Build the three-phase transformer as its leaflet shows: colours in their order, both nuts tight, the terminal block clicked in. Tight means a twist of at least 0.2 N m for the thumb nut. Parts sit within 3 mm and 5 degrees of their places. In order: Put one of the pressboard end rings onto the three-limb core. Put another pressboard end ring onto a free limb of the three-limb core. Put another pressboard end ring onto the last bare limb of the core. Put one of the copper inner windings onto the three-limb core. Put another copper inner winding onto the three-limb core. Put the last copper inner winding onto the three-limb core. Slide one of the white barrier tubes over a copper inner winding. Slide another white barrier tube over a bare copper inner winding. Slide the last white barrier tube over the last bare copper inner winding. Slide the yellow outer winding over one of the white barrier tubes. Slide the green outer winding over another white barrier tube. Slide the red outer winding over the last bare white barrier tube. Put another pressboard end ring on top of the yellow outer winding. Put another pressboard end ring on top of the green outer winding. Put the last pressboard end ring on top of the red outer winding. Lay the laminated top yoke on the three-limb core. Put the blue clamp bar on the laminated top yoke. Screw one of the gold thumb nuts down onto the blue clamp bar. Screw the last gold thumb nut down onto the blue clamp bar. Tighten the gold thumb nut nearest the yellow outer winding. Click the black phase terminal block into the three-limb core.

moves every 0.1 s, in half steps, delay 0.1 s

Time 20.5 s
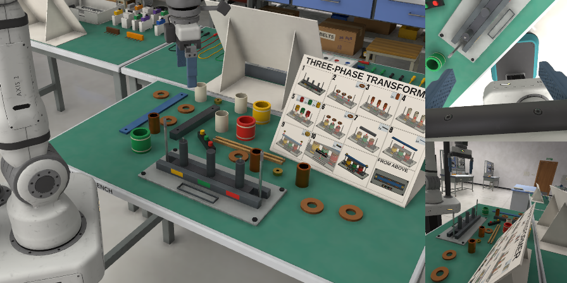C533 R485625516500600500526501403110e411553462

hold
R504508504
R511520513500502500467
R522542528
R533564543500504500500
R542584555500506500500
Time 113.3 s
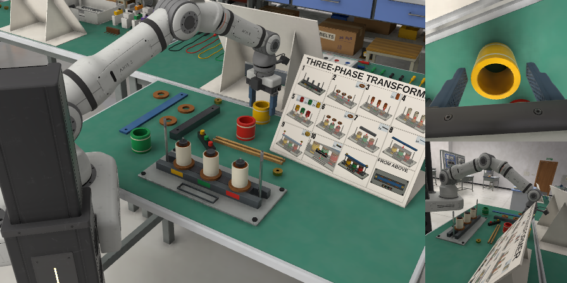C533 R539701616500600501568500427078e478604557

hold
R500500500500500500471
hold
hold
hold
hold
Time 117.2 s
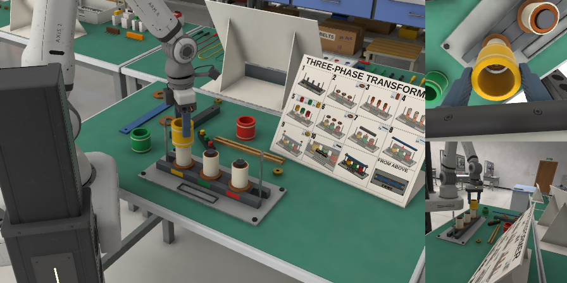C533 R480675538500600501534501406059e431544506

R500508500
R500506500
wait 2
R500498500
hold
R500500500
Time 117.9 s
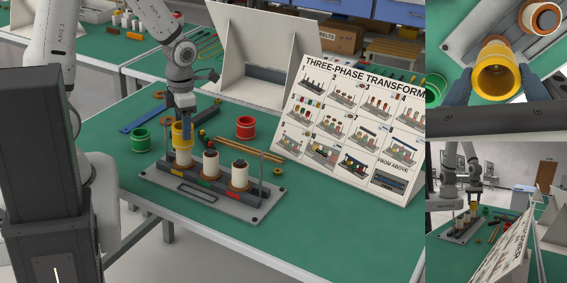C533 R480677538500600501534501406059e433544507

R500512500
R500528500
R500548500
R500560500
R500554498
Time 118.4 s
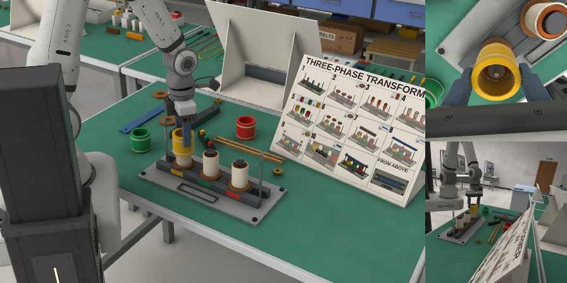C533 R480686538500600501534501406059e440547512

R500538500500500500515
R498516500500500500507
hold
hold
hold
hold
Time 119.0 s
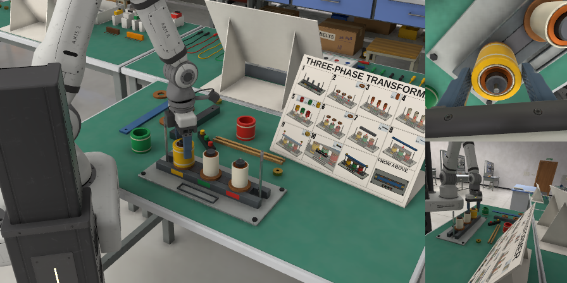C533 R480691538500600500534500406066e445549515

R500484500
R500464500
R502430500
R500404500
R494386506500498500500
R483388515498494500511
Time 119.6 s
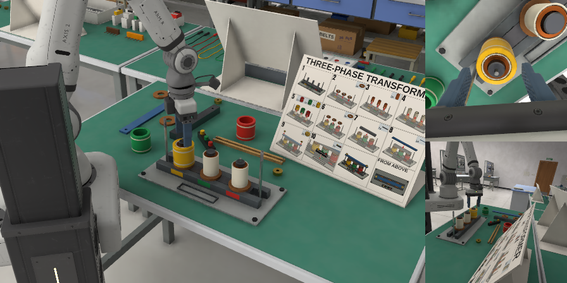C533 R480676538500600501534501406066e429543505

R465410533498486500500
R446444552500480500500
R424484570500472502500
R411516581500466502500
R409542585500466502500
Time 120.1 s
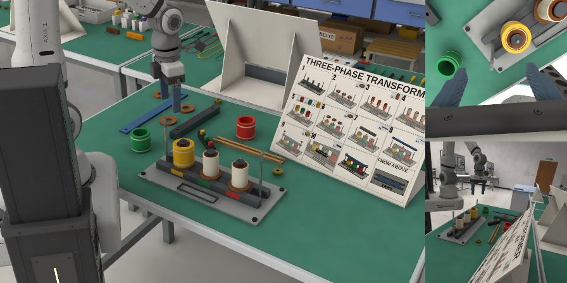C533 R467660550500600500549500413077e417541501

R413560581500468502500
R422580572502470502500
R435596561502474502500
R453600540502482500500
R472592524502490500500
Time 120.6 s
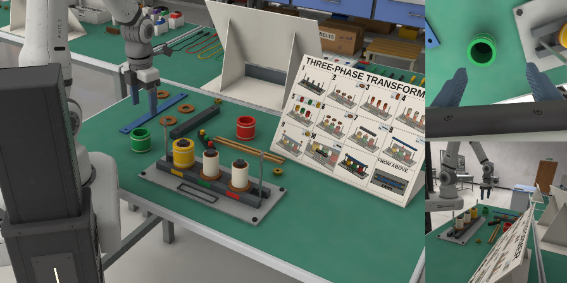C533 R448678568500600500569500428077e424546521

R487570511
R496546504
R498522500
hold
hold
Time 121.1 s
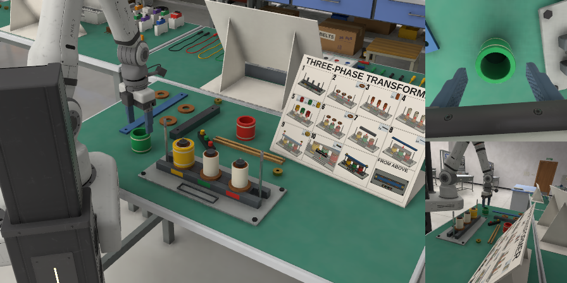C533 R446691570500600500571500430077e428550531

hold
R500508500
R500520500
R500536502
R500542502
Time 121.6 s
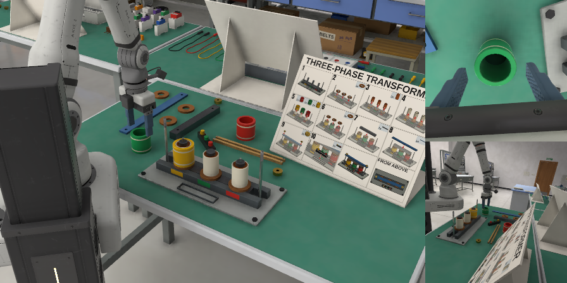C533 R446695570500600500571500430077e430552534

R500538500
R500524500
R500512500
hold
hold
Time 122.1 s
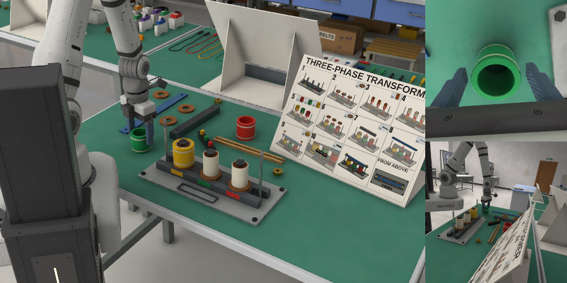C533 R446701570500600500571500430077e432555540

R500498500500500500471
hold
hold
hold
hold
hold
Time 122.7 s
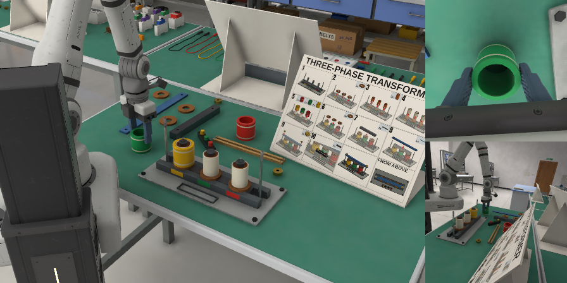C533 R446700570500600500571500430059e432555540

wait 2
R500480498
R500456498
R502426496
R506404494500498500500
R515384489
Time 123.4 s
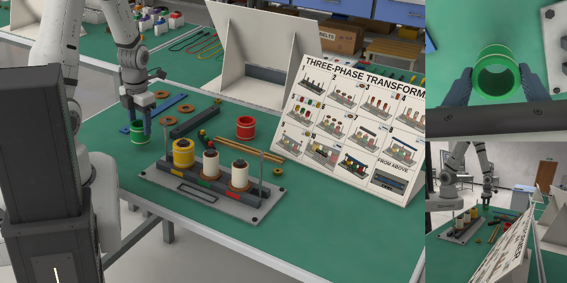C533 R446688569500600500572500430059e427548528

R524374482500498500500
R539376469500496500500
R554384456500494500500
R573406442500492500500
R588430429498492500500
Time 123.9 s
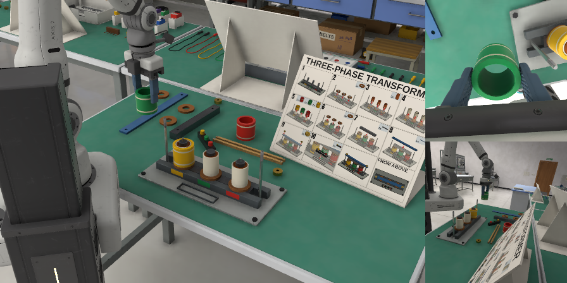C533 R457659561499600501575501433059e416541502

R599462420498490500500
R605486416498488498500
R605508412500488498500
R605520414498490498500
R603536416498490498500
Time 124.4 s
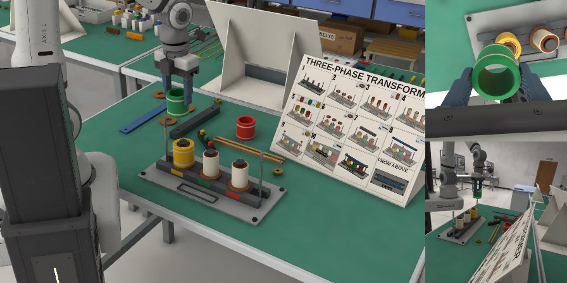C533 R485657538500600501581501441059e420541500

R595550421498490498500
R575564438500492500500
R552570458498494500500
R528560478
R511542489
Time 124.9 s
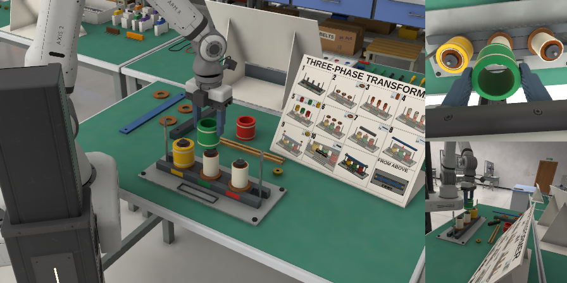C533 R499672527500600500584500445059e439546504

R502520496
hold
hold
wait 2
R500500500
R500502500
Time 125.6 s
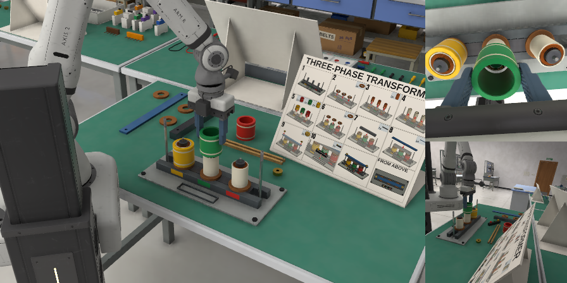C533 R499674527500600500584500445059e441546505

R500504500
R498508500
R498508500
R500504500
hold
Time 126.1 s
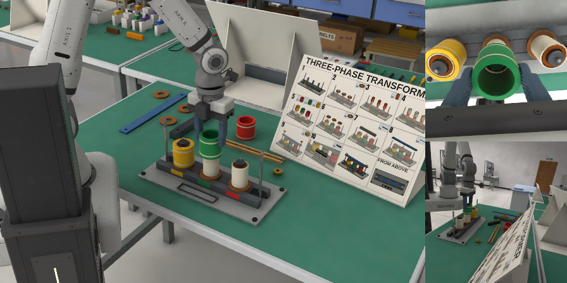C533 R499676527500600500584500445059e443547505

R500498500
hold
hold
R500512500
R500528500
R500550500
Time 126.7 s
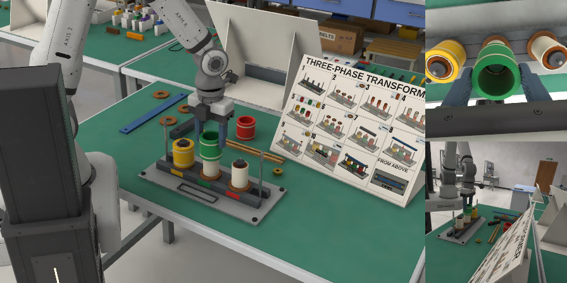C533 R499680527500600500584500445059e445548506

R500560500
R498554498
R500538498502500500514
R500518500502500500507
hold
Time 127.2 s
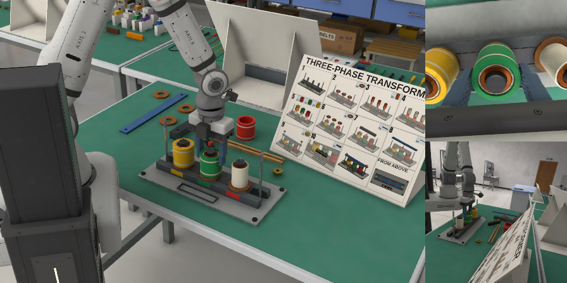C533 R499691526500600501584501445065e454553509

R498498500
hold
hold
hold
R500484500
R502466502
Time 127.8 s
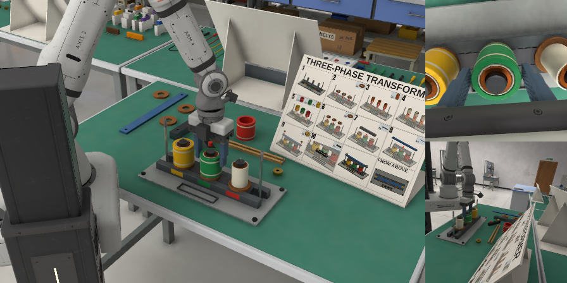C533 R499691526500600501584501445066e453552509

R505450510500498498500
R510446527500494500511
R523462560498488500500
R539484591498482500500
R547508614500476500500
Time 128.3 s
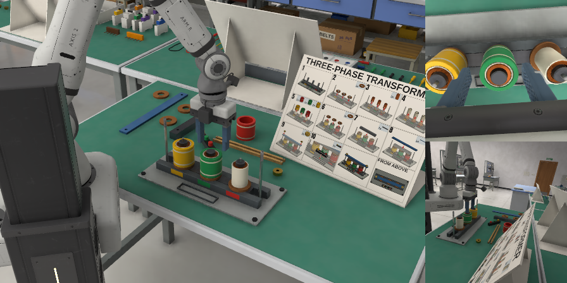C533 R503680537501600500588500452077e449550511

R550518622502474500500
R550524624502474500500
R552524627500474500500
R552524627500474500500
R552524625502476500500
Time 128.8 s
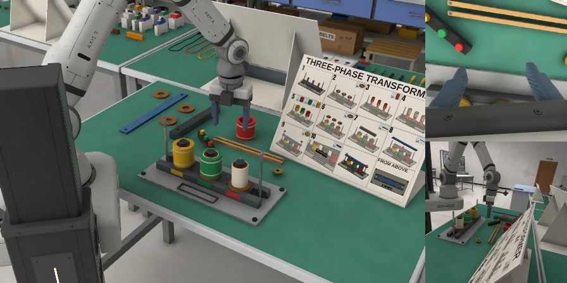C533 R516685569500600500596500473077e461563529

R547524612502478500500
R539524593502480500500
R527520564500486500500
R517518537
R509510517502498498500
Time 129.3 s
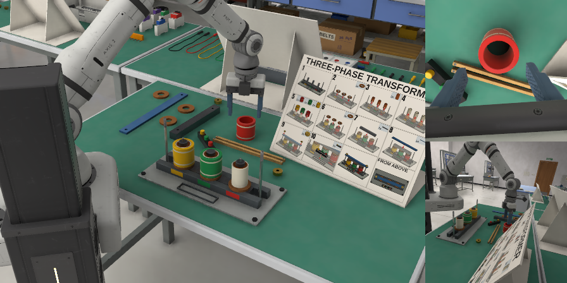C533 R524690589499600499599501487077e469576542

hold
hold
hold
hold
R500510498
R500520498
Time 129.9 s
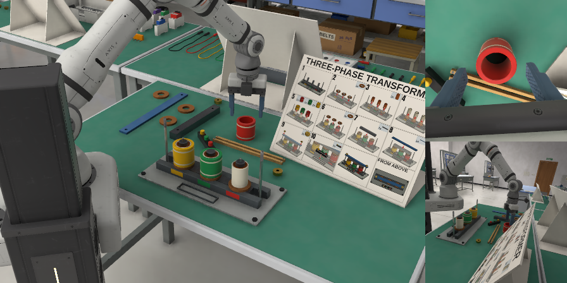C533 R525691590500600501599500487077e469576542

R500536500
R500542500
R500538500
R500526498
R502510500
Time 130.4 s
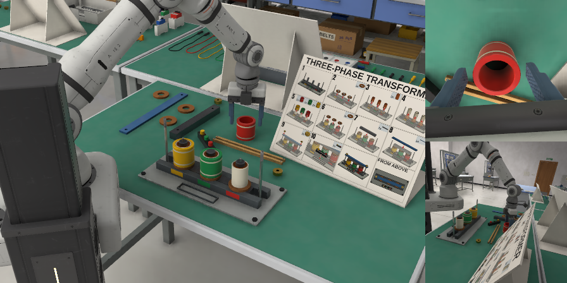C533 R525700590500600501599500487077e472580544

hold
R500500500
R500500500500500500471
hold
hold
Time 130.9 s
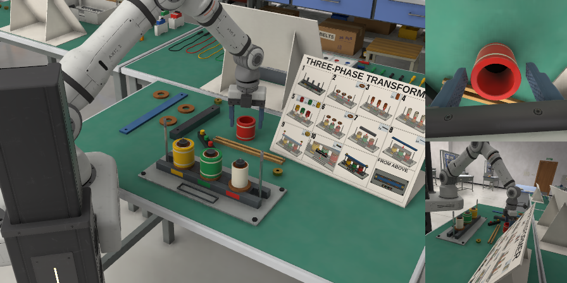C533 R525701590500600501599500487070e472581544

hold
hold
hold
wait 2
R500484500
R498466496
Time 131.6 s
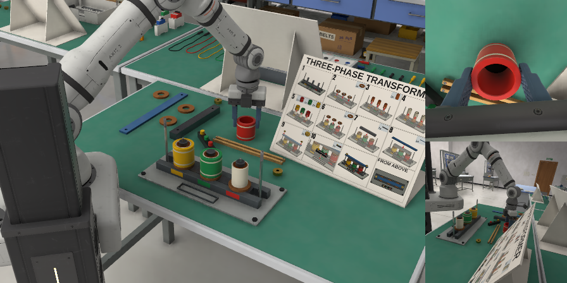C533 R525700590500600501599500487059e472580544

R497440484500498500500
R497424464500496500500
R494424429500494500500
R490432397500492500500
R488442377500492500500
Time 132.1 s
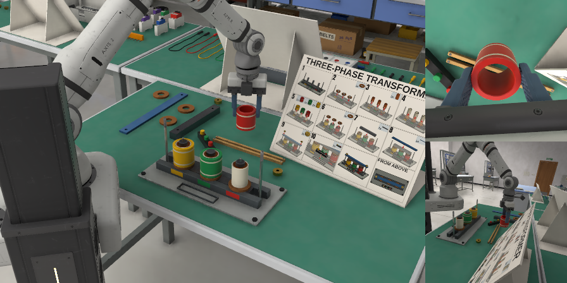C533 R524683574500600501600500492059e465568533

R488446371500492500500
R486450370500490500500
R486452370498490500500
R486452370498490500500
R488454371498490500500
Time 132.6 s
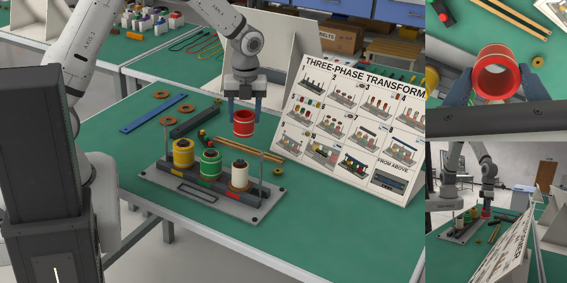C533 R521672545501600501600499499059e456554514

R486462370500490500500
R486476372500490502500
R488504395500492502500
R494526421498494500500
R498536456
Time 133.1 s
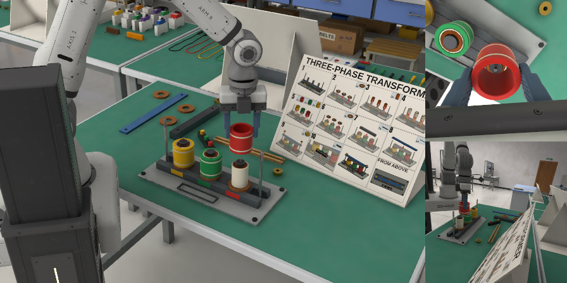C533 R518671515500600501600500507059e450549501

R500532480
R498518494
R500506500
hold
hold
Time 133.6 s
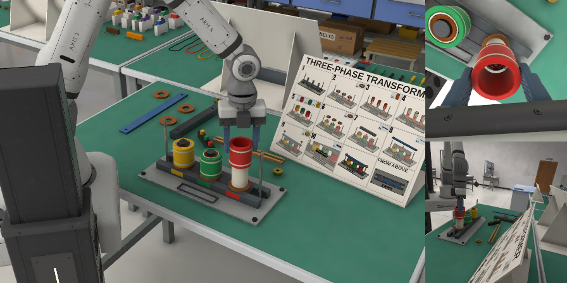C533 R518674514500600501600500507059e453551501

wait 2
R500500498
R500504498
R500506500
R498508500
R498508500
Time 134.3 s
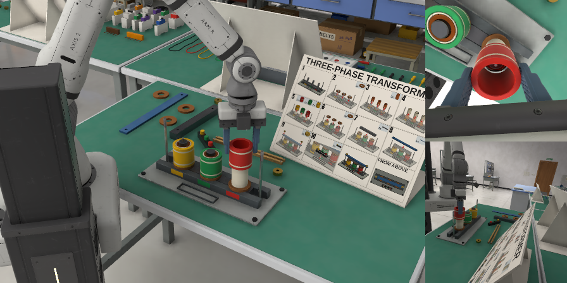C533 R518676514500600501600500507059e454551501

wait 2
R500496500
hold
R500500500
R500512500
R500528500
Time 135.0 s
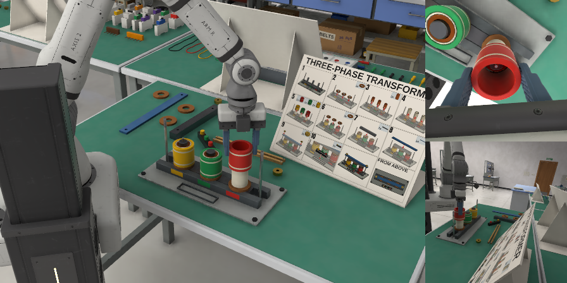C533 R518677514500600501600499507059e455552501

R500548500
R500560500
R498552500
R500538500500500500514
R500518500500500500508
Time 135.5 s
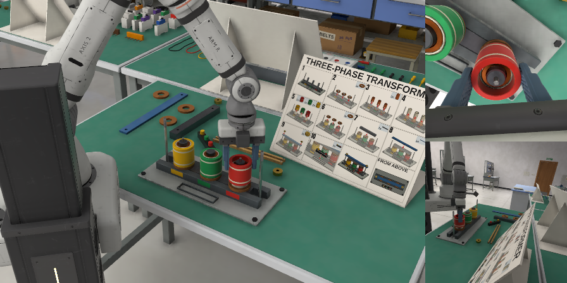C533 R518690514500600501600500507059e464557503

hold
hold
R498500500
hold
hold
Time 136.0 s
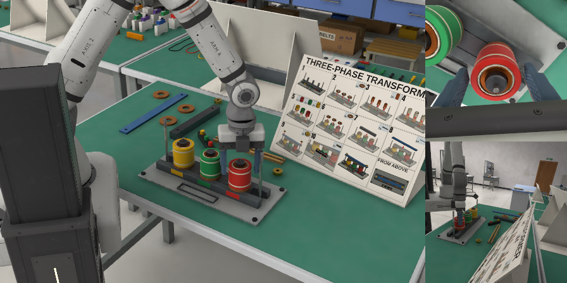C533 R518691514500600501600500507073e464557503

R500500500500500500504
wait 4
R500484500
R500464502
R498440504
R493426511500502500505
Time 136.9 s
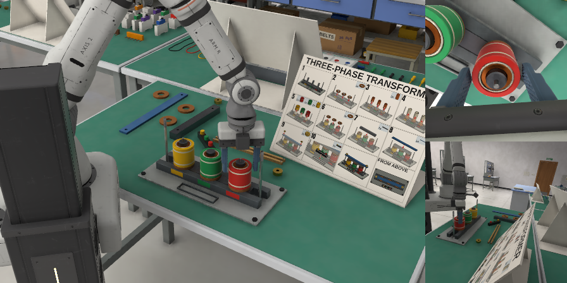C533 R518686514500600501600500507067e460554502

R481434537500506500500
R465456565500512500500
R448488592500516500497
R439508608500520500500
R435522615500522502500
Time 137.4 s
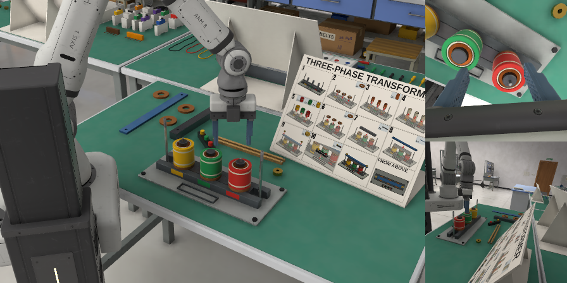C533 R510676528501600500600499498069e449550508

R435528615502522502500
R435532615502522502500
R433530615502522500500
R434530617500522500500
R434530617502522500500
